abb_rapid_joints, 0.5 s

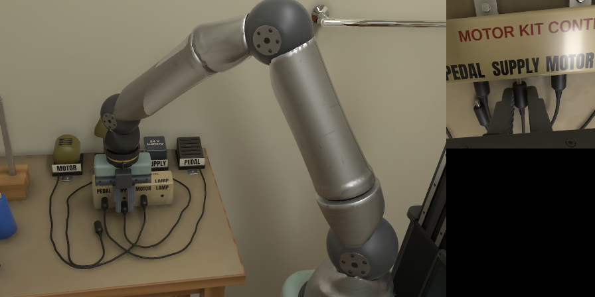R joints 37 26 0 108 0 46 53, 431 -288 35, 0 0 -100, -100 -1 0, 14. Torso joints 404. Camera 425 537 701, -20 -82 -53, -98 19 8
MoveAbsJ [36.6,25.7,0.2,108.1,0.0,46.1,53.0], vmax, fine, tool0;
g_MoveTo 14.3;
Set_torso [404.0];

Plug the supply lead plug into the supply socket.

MoveAbsJ [37.9,27.0,-0.1,106.1,0.3,46.8,51.3], vmax, fine, tool0;
g_MoveTo 0.3;
